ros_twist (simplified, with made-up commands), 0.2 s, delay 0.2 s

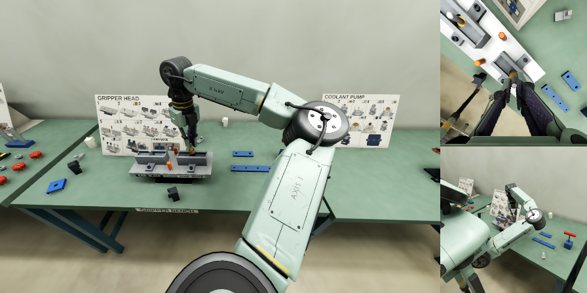R 670 128 185, 0 0 -100, 71 -71 0, 9. Base. Head 1 41. Camera 240 2 538, 76 2 -65, 2 -100 0

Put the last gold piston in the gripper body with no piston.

twist: {linear: {x: 0.000, y: 0.001, z: -0.030}, angular: {x: 0.00, y: 0.00, z: 0.00}}
gripper: {position: 0.000}
cmd_vel: {linear: {x: 0.000, y: 0.000}, angular: {z: 0.00}}
head: {pan: 0.00, tilt: 0.00}
